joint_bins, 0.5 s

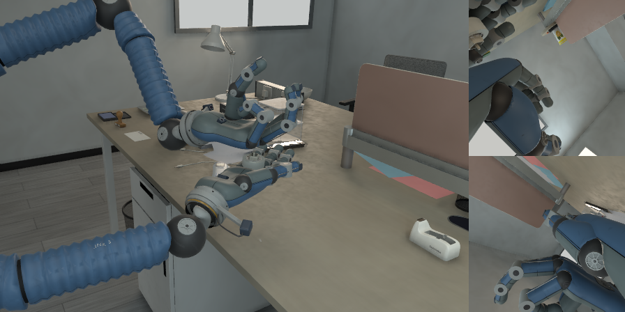R joints 55 -14 139 43 147 38 -113, 835 332 351, 17 49 86, 25 82 -51, 45, tips 92 165 119, 46 229 155, 7 244 162, -31 231 155. L joints 120 40 26 103 -48 71 160, 852 325 447, 48 -19 86, -82 25 51, 64, tips 26 -30 198, 42 -120 199, 11 -119 199, -18 -65 107. Torso joints 179. Camera 968 -557 625, -21 91 -37, 97 23 2

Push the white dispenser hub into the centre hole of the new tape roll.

128 128 128 128 128 128 128 75 128 128 128 128 128 128 128 128 128 128 128 128 130 125 121 126 118 128 118 106 128 128 128 128 128 129 128 128 128 128 128 128 128
